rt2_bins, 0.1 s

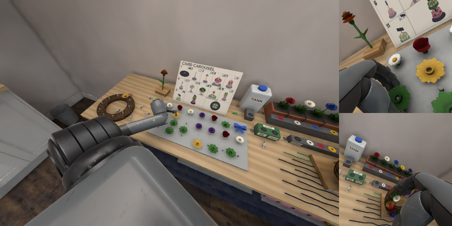R 520 -312 419, 0 0 -100, 100 0 0, 96, tips 17 -13 122, 29 106 123, 6 107 125, -18 107 121. L 436 439 27, 0 0 -100, -73 -68 0, 52, tips 17 -12 124, 27 -80 125, 6 -80 124, -13 -40 64. Base. Head 45 50. Camera 105 55 649, 46 46 -77, 71 -71 0

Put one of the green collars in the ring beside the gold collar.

0 128 128 128 128 128 128 0 128 128 128 128 128 128 128 128 128 128 128 128 128 128 128 128 128 128 157 128 128 128 128 129 128 128 128 128 128 127 127 128 128 128 128 128
